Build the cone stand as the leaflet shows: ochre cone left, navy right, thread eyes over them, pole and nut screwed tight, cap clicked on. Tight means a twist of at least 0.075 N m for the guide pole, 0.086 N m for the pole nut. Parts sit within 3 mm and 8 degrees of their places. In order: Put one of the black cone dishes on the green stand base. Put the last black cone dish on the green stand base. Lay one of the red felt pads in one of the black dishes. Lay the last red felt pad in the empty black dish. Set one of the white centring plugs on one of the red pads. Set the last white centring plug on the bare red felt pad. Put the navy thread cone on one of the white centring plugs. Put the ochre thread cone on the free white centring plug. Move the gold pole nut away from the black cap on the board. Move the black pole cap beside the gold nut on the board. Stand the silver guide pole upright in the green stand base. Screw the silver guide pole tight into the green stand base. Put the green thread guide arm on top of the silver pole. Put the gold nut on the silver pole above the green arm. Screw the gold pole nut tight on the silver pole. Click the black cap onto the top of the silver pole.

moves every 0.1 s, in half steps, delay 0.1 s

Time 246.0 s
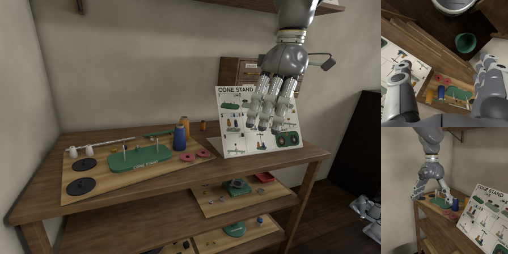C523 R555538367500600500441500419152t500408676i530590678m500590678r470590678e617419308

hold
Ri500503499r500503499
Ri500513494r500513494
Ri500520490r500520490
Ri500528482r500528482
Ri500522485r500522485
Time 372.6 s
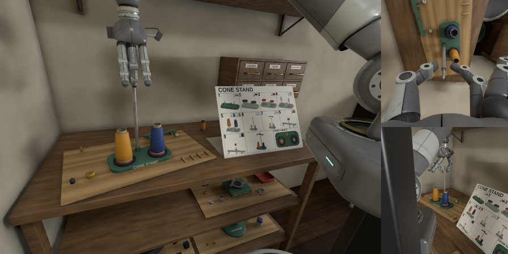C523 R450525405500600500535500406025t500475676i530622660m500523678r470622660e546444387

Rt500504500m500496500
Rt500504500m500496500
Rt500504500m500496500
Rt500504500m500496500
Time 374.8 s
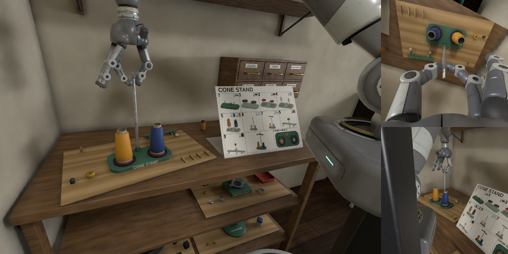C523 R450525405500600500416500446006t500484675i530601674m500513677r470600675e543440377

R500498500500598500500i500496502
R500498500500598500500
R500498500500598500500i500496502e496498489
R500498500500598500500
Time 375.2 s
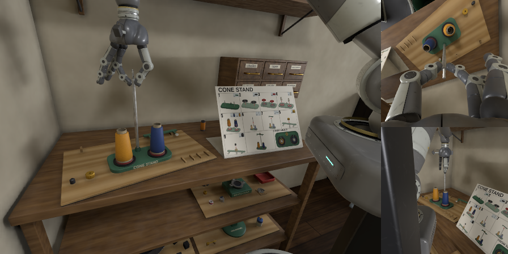C523 R450525405500600500402500520006t500484675i530597675m500513677r470606672e541438373

R500498500500600500500
R500498500500602500500
R500498500500602500500
R500498500500604500500
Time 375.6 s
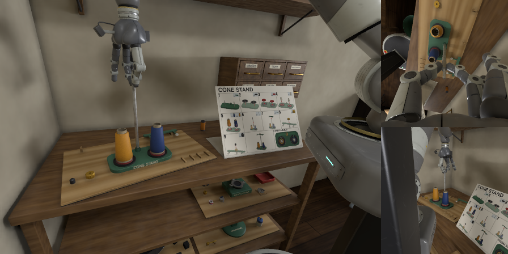C523 R450525405500600500444500583006t500484675i530595676m500513677r470606672e540438370

R502498499500604500500
R502498499500602500500
R502498499502602499500e495498487
R502498499502604499500
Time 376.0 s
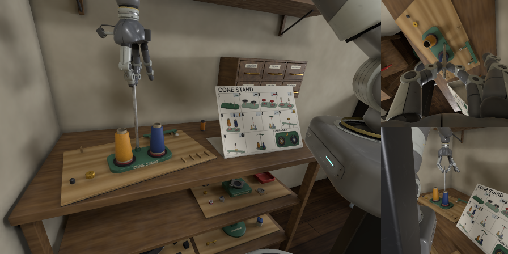C523 R450525405500600500520500598006t500484675i530595676m500513677r470606672e538437365

R502498499500604500500
R502498499500602500500
R500498500500602500500
R499498498500604500500
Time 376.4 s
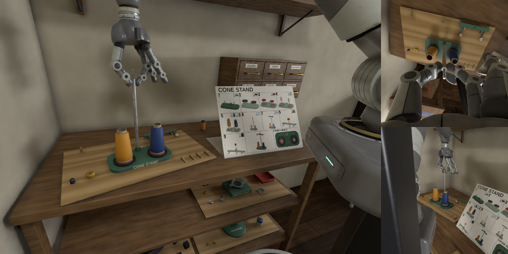C523 R450525405500600500584500554006t500484675i530595676m500513677r470606672e536437362

R501498497500604500500t500508497m500488495r500501499
R502498499502602499500t500502499m500497499r500501500
R502498499502592499500t500499500m500501500
R500500500500554500500t500498500m500502500
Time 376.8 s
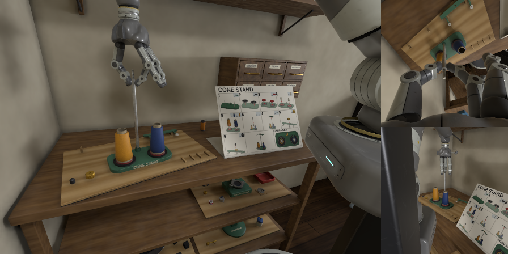C523 R450525405500600500598500479008t500483676i530595676m500514678r470605672e534438357

R500500500500518500500t500497500m500503500
Rt500495500i500504498m500505500r500502499
Rt500495500i500516491m500505500r500510493
Ri500519489m500504500r500513491
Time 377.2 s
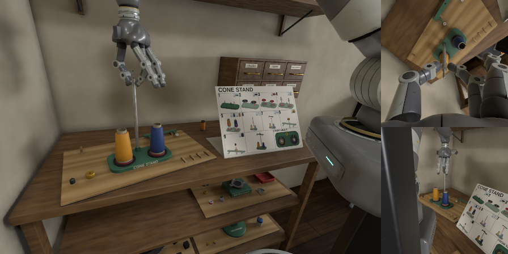C523 R450525405500600500593500463015t500479676i530597676m500518678r470608670e533438355

Rt500498500i500518489m500503500r500508494
Ri500515489r500505496
Ri500511491r500507494
Rr500507494
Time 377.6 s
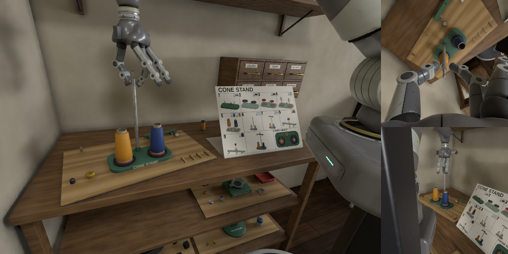C523 R450525405500600500593500463022t500476676i530619662m500521678r470618663e533438355

Ri500504496
R500500500500490500500
R500498500500452500500
R500498500500414500500
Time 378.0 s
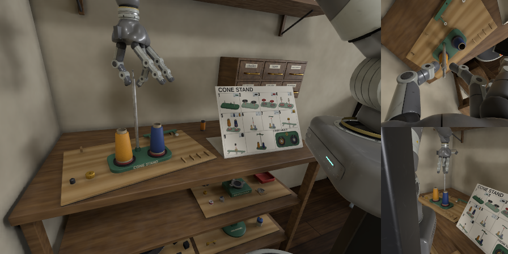C523 R450525405500600500596500471022t500476676i530624657m500522678r470624658e533438356

R501498502500400500500e516494526
R500500500500398500500
R500500500498398501500
R500500500498398501500
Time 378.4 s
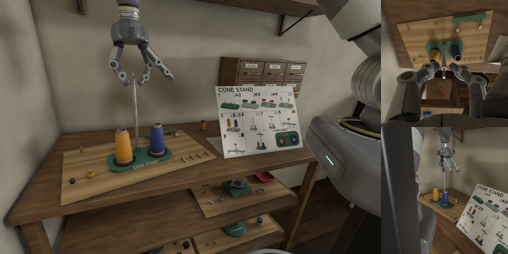C523 R450525405500600500589500545022t500476676i530624657m500522678r470624658e536437360

R500498500500398500500
R500500500500398500500
R500500500500398500500
R498500501500398500500
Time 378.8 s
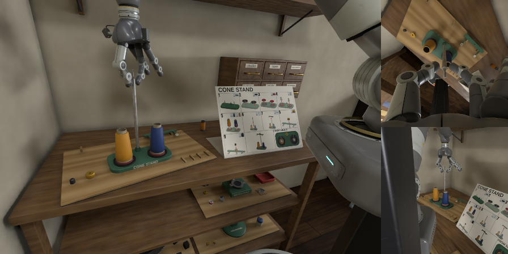C523 R450525405500600500530500595022t500476676i530624657m500522678r470624657e538437364

R500500500500398500500
R500500500500398500500
R500500500499398498500
R500500500499398498500e509508525
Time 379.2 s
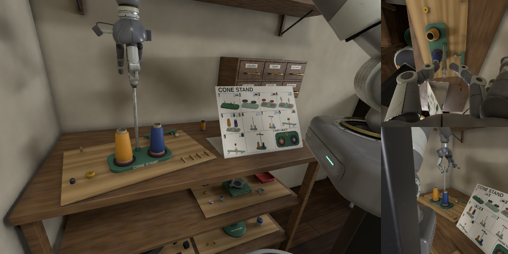C523 R450524405500600501454499589022t500476676i530624657m500522678r470624657e540437368

R500500500498398501500
R500498500498398501500
R500498500500398500500
R499500498500398500500
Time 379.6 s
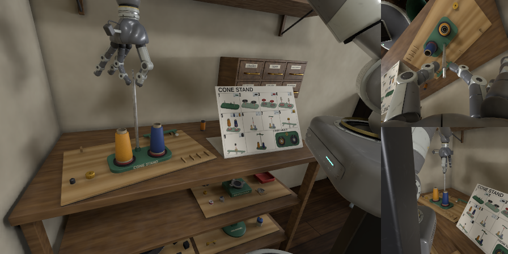C523 R450524405500600500404500529022t500476676i530624657m500522678r470624657e541438373

R500500500500400500500
R500500500500398500500
R499500498500398500500
R499500498500398500500
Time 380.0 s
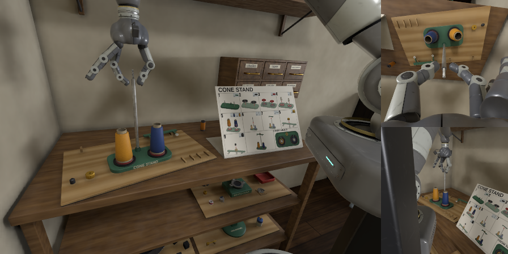C523 R450524405500600500412500453022t500476676i530624657m500522678r470624657e543439376

R502500499500400500500
R502500499500402500500e507508521
R503500501500402500500t500502500m500498500
R501500502500402500500t500505500m500496500
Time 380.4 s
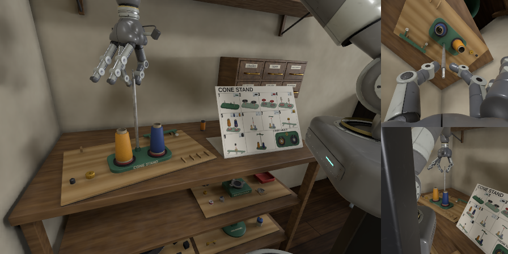C523 R450524405500600500470500405022t500476676i530624657m500522678r470624657e544440380

R500500500500404500500
R499500498500430500500t500505500m500496500
R500500500502468499500t500505500m500496500
Rt500505500m500496500
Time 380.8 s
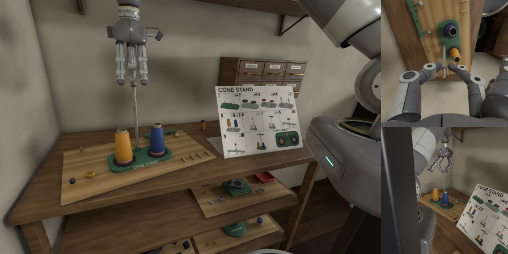C523 R450524405500600500530500405013t500481676i530624657m500517678r470624657e545442383

Rt500499500m500496500
Rm500496500
Rt500504498i500500501m500496498
Rt500511496i500496504m500489495r500497503
Rt500516494i500493506m500483492r500493506
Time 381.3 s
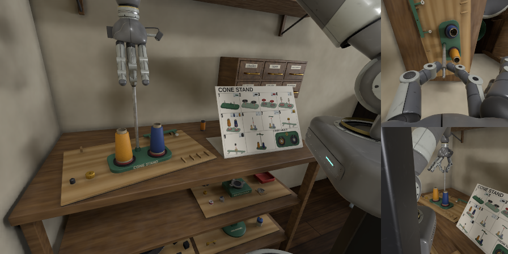C523 R450524405500600500530500405010t500481676i530624657m500514678r470624657e545442383

Ri500493506m500482492r500491508
Ri500492506r500492507
Ri500492506r500492506
Ri500492506r500493505
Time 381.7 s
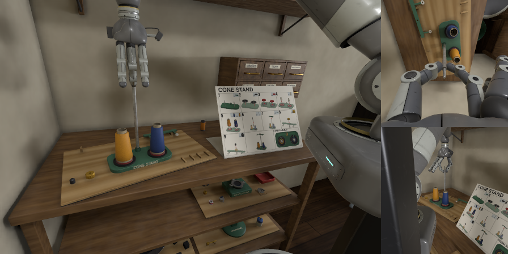C523 R450525405500600500530500405006t500484675i530617663m500513677r470616664e545442383

Ri500492505r500495504
R501500497500526500500i500492505r500495504
R499500498500566500500i500492505
R499500498500590500500i500492505r500498501
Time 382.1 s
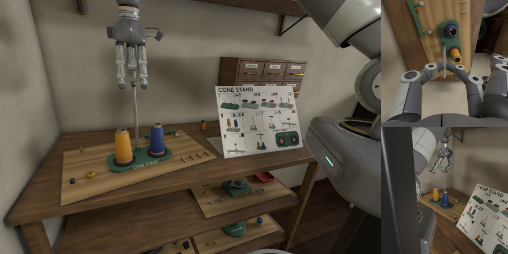C523 R450525405500600500522500403006t500484675i530607670m500513677r470609669e545441382

R499500498500598500500e497494491
R499500498500598500500r500499500
R500500500500598500500r500497502
R499500498500598500500i500499500r500496502
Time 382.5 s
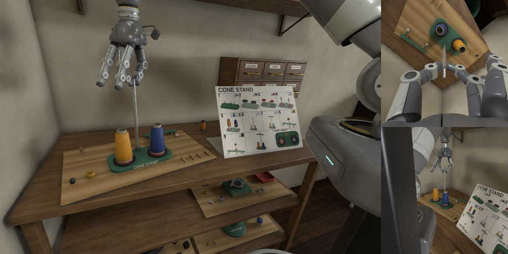C523 R450525405500600500452500412006t500484675i530600674m500513677r470607671e544440380

R499500498501600502500r500495502
R500500500501602502500i500499500r500498501
R500500500500602500500i500497501r500496502
R498500501500602500500r500495502
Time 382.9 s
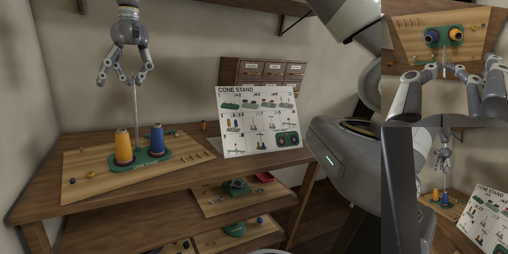C523 R450525405500600500404500470006t500484675i530599675m500513677r470601673e543439375

R500500500500602500500i500497501r500496502
R500500500500602500500i500498501r500497501e496498489
R500500500500602500500r500497501
R500500500500602500500
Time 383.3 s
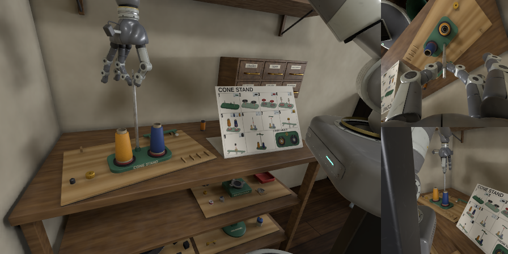C523 R450525405500600500412500547006t500484675i530595676m500513677r470598675e541438372

R500500500500602500500
R500500500500602500500
R500500500500602500500
R500500500500602500500
